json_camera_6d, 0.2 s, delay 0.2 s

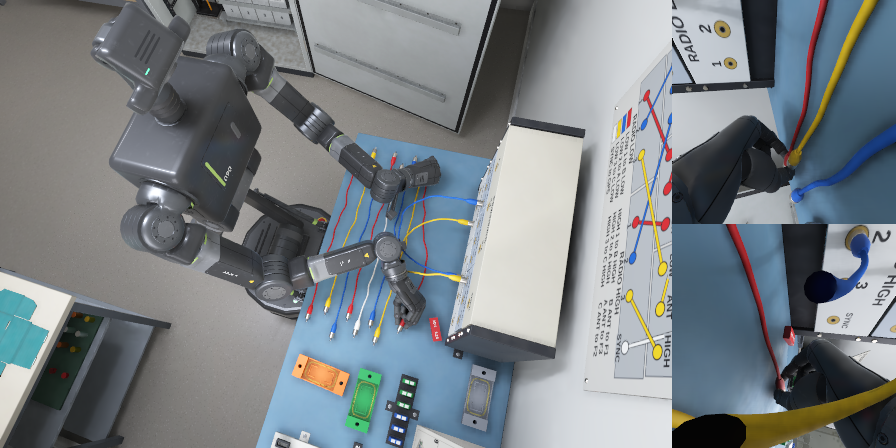R 179 265 1101, -24 88 40, 87 38 -31, 1, tips 13 36 124, 15 60 126, 6 44 70, -10 40 62, -21 40 55. L 280 -174 1245, 24 -50 83, -97 -11 22, 2, tips 14 -35 124, 16 -59 125, 7 -45 63, -10 -43 56, -22 -42 51. Base. Camera 1150, -12 -34 -93
{"right": {"position": [0.179, 0.265, 1.101], "rotation": [0.426, -0.271, 0.863, 0.871, 0.380, -0.310], "gripper": 0.001, "thumb": [0.013, 0.036, 0.124], "index": [0.015, 0.060, 0.126], "middle": [0.006, 0.044, 0.070], "ring": [-0.010, 0.040, 0.062], "little": [-0.021, 0.040, 0.055]}, "left": {"position": [0.280, -0.174, 1.245], "rotation": [0.020, 0.861, 0.509, -0.971, -0.106, 0.217], "gripper": 0.002, "thumb": [0.014, -0.035, 0.124], "index": [0.016, -0.059, 0.125], "middle": [0.007, -0.045, 0.063], "ring": [-0.010, -0.043, 0.056], "little": [-0.022, -0.042, 0.051]}, "base": [0.000, 0.000, 0.000]}

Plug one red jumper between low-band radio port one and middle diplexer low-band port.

{"right": {"position": [0.176, 0.262, 1.092], "rotation": [0.421, -0.275, 0.864, 0.872, 0.384, -0.303], "gripper": 0.000, "thumb": [0.016, 0.051, 0.119], "index": [0.018, 0.042, 0.119], "middle": [0.006, 0.044, 0.066], "ring": [-0.010, 0.041, 0.057], "little": [-0.021, 0.040, 0.052]}, "left": {"position": [0.278, -0.178, 1.234], "rotation": [0.018, 0.861, 0.509, -0.971, -0.107, 0.215], "gripper": 0.000, "thumb": [0.017, -0.050, 0.119], "index": [0.018, -0.045, 0.120], "middle": [0.006, -0.045, 0.064], "ring": [-0.010, -0.043, 0.056], "little": [-0.022, -0.042, 0.052]}, "base": [0.000, 0.000, 0.000]}
